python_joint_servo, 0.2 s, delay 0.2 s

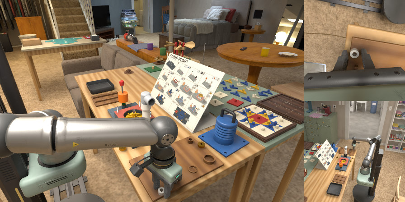R joints 108 59 84 100 -61 80 -27, 313 -433 25, 0 0 -100, -26 97 0, 34. Torso joints 374. Base. Camera 105 -767 542, 42 78 -47, 88 -48 -1
arm.servo_j([1.893, 1.038, 1.468, 1.751, -1.057, 1.394, -0.480])
arm.gripper.move(0.034)
torso.move(0.374)
base.move(0.000, 0.000, 0.000)

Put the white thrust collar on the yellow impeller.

arm.servo_j([1.907, 1.036, 1.483, 1.762, -1.055, 1.400, -0.478])
arm.gripper.move(0.000)
torso.move(0.375)
